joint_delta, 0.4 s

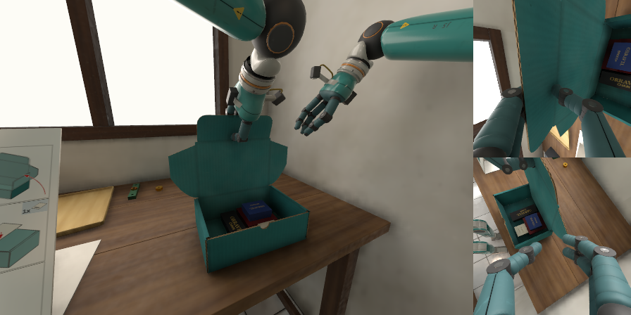R joints 80 53 -40 60 -81 87 -154, 623 -224 255, 16 53 -83, 99 -11 12, 32, tips 0 -25 145, 12 24 147, -12 24 147. L joints 117 22 -98 79 -115 78 -75, 610 -28 242, 70 21 -68, -65 -19 -74, 0, tips 0 7 144, 12 -9 147, -12 -9 147. Torso joints 477. Base. Head -4 14. Camera 201 -7 282, 97 -7 -24, -7 -100 0

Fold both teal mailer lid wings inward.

R502500500499500501500501t500500500i500499500m500499500 L506454416564349562661501t500490496i500513494m500513494 B500500500
